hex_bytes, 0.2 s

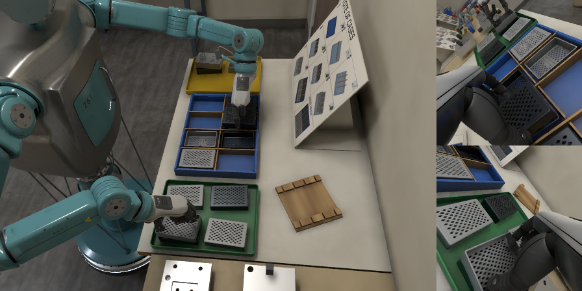R -165 769 405, 0 100 0, 97 0 26, 42, tips 15 7 125, 15 85 126, 6 44 75. L 1 762 758, -4 100 8, 11 -8 99, 42, tips 15 -8 124, 15 -83 126, 7 -45 62. Base. Camera 826, -6 76 64, 100 8 0

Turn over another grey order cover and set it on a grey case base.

80180285F7FF80181C8FD8008008008008008008008008008017FD826800800800B8D800800800800800800800800800800800800
